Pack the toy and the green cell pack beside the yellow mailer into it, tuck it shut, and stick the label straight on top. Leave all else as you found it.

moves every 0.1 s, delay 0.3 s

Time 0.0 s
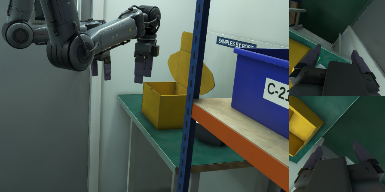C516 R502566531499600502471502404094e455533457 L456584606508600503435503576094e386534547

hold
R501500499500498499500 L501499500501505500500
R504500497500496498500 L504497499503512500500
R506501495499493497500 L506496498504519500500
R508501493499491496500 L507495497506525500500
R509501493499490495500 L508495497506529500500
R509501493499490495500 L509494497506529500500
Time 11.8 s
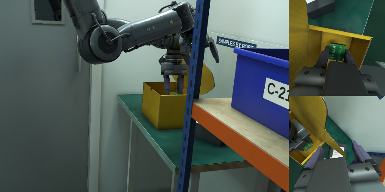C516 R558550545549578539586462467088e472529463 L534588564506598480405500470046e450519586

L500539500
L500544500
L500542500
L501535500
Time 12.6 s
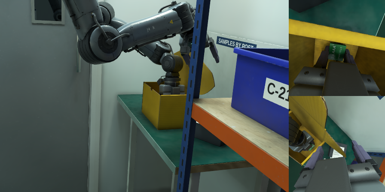C516 R558550545549578539586462467088e472528463 L534614563506598480405499470046e459512586

hold
L500500500
hold
hold
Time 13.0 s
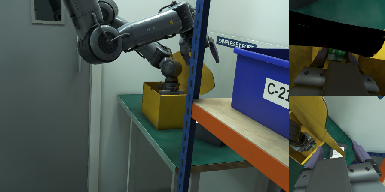C516 R558550545549578539586462467088e472528463 L535616563507598480405500470063e460511585

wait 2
L500487500
L500471500
L499459501500499500500
L500453502498497499500
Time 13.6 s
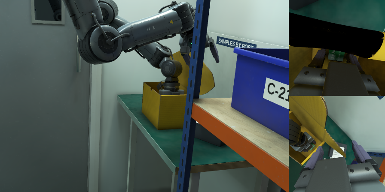C516 R558550545549578539586462467088e472529463 L535614563507598480405500470063e458513586

L500455515494489496500
L498461530490481493500
L495469542489478492500
L495473547489478491500
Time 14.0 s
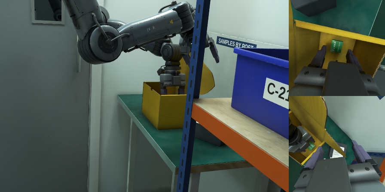C516 R558550544549578539586462467088e472529463 L535595566512597477407502462063e448521591

L494477550490477490500
L492480552492476490500
L489486553493475491500e465513500
L488491555493474492500e466511498
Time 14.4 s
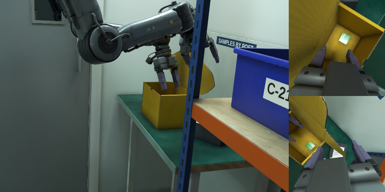C516 R558550545549578539586462467088e472529463 L532582585534589470426506433063e432529594

L487499554494474494500e469508500
L486506555496474496500e473506501
L485514554497475499500
L486519550497476501500
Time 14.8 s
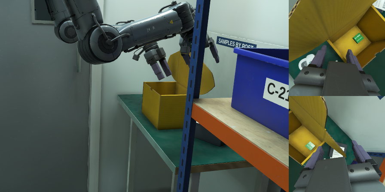C516 R558550545549578539586462467088e472529463 L526578609554581479457506410063e418533594

L489520538497479502500
L493519524498483502500
L497512511499490502500
R500500500 L499504503
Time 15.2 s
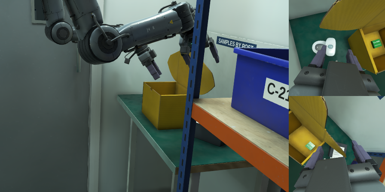C516 R558550545549578539586462467088e472529463 L520585630558581496492501400063e411535595

hold
hold
hold
hold
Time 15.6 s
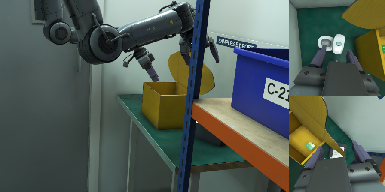C516 R558550545549578539586462467088e472529463 L519588633557582500500500400063e410535595

hold
L500500499
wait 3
L504506499
L508512498500501500500
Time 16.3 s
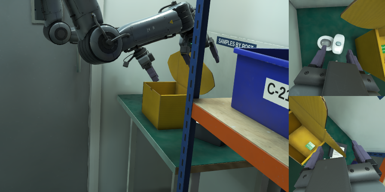C516 R558550545549578539586462467088e472529463 L519588633557582500500500400063e410535595

L511516499
L513518500501501499500
L513519499
L512518499500500500500
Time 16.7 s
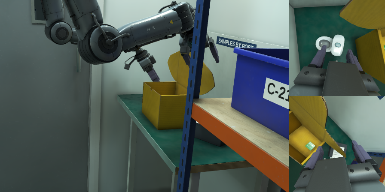C516 R558550545549578539586462467088e472529463 L522593632557582499499500400063e412534596

L510514500
L507509500500500500497
L504505500500500500497
L502503500
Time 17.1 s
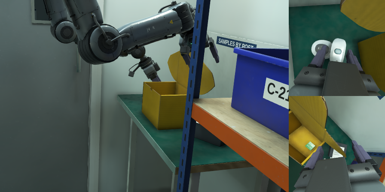C516 R558550545549578539586462467088e472529463 L528600632558582499499500400063e417533599

L501501500500500500497
L500500500500500500497
hold
L499500500500500500497
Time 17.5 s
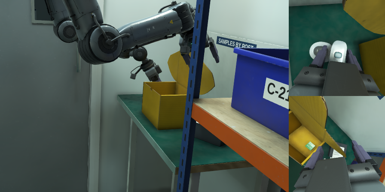C516 R558550545549578539586462467088e472529463 L529602632558582499499500400060e419532599

hold
L500500500500500500497
hold
L501500500500500500497
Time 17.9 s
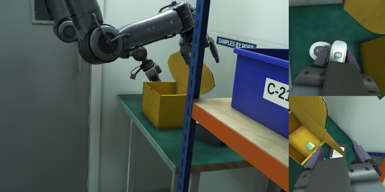C516 R558550545549578539586462467088e472529463 L529602632558582499499500400054e418532599

L500500500
L500500500500500500497
hold
L500500500500500500497
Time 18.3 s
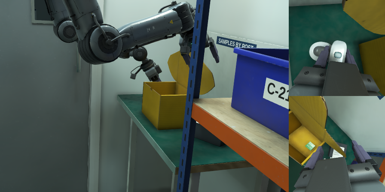C516 R558550545549578539586462467088e472529463 L529602632558582499499500400048e419532599

hold
L500500500500500500497
L498490498502500501500
L496473494505499504497
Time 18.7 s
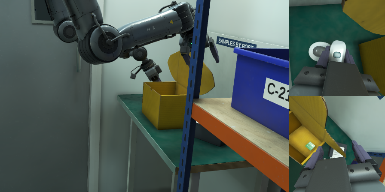C516 R558550545549578539586462467088e472529463 L529602632558582499499500400043e419532599

L493461487507498505497
L490457478509497506497
L489457470509496506497
L493457467508496504497
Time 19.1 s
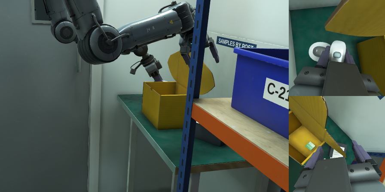C516 R558550545549578539586462467088e472529463 L527592629554584505500506400042e414534597

L500458465505496502497
L507461463502495500497
L513468459500494498497
L517478454497493496497
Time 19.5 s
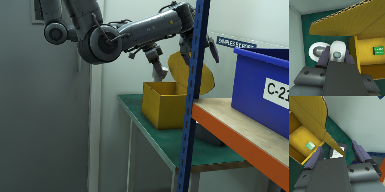C516 R558550545549578539586462467088e472529463 L524573615547586518505518402042e408534599

L518490450495492495497
L517501448493492495497
L515510451492492494497
L512517456492491494497
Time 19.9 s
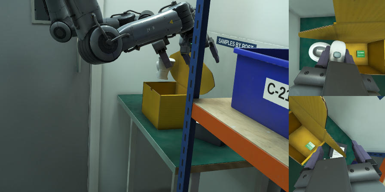C516 R558550545549578539586462467088e472529463 L531563595550584520517513402042e417531605

L507515469494493495497
L503507486497497498497
L501501498499499500497
hold
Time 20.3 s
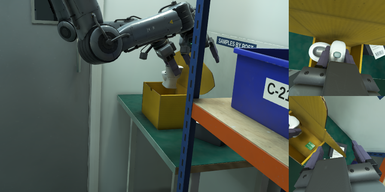C516 R558550545549578539586462467088e472529463 L537569577554582518530501404042e424531601

hold
hold
hold
L499500501
hold
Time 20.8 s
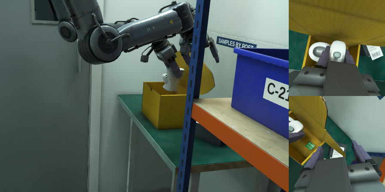C516 R558550545549578539586462467088e472529463 L537569576554582517531500405042e424531600

L500500500
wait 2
L500510500
L500522500
L499533499500500499500
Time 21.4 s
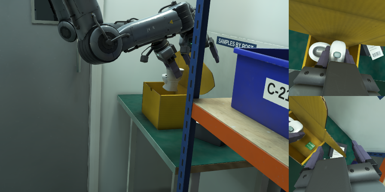C516 R558550545549578539586462467088e472529463 L537569576554582518530500405042e424531600

L499539500
L499543500
L500542500
L500535500
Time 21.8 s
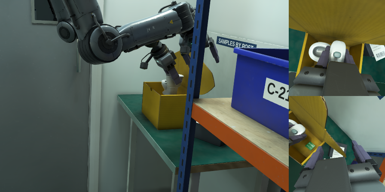C516 R558550545549578539586462467088e472529463 L537580576555582518531500405042e423532598

L500526500
L499516500500500500497
L499508500500500500516
L500504500
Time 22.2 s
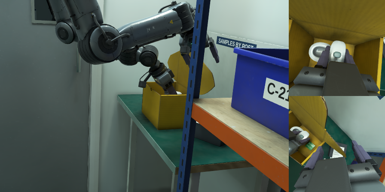C516 R558550545549578539586462467088e472529463 L537597576555582518531500405042e424532593

hold
L501501500
hold
L500500500
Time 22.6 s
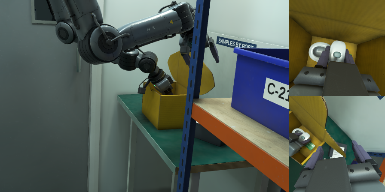C516 R558550545549578539586462467088e472529463 L537601576555582518530500405042e424532593

hold
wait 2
L500486500
R501501500 L500471500
R506504501500499500500 L500459500
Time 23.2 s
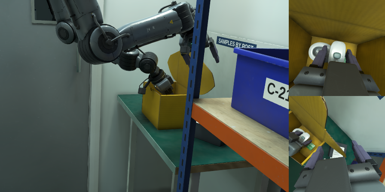C516 R558550545549578539586462467088e472529463 L537601576555582518530500405058e424532593

R511508502500499499500 L500454501
R514510502499499499500 L501459500
R513509502 L501470500
R507506501 L500485500
